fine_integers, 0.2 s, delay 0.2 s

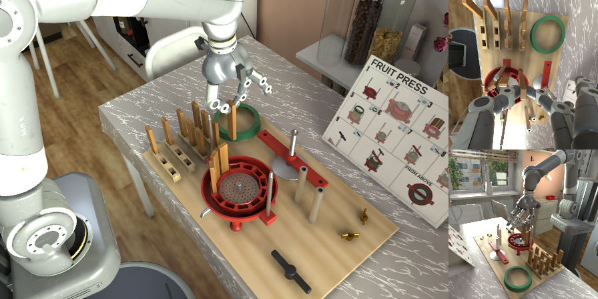R 539 145 286, 8 2 -100, 97 21 8, 5, tips 0 -16 175, 30 106 171, 0 13 178, -30 98 175. Camera 265 -472 899, 24 60 -76, 90 -42 -5
53921,14539,28625,19366,24100,998,546,0,-1574,17542,3035,10627,17115,0,1302,17792,-3034,9846,17478

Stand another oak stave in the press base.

56937,5959,24228,19347,24026,1018,0,0,279,16677,3034,10327,17315,0,-1596,16302,-3034,9446,17578
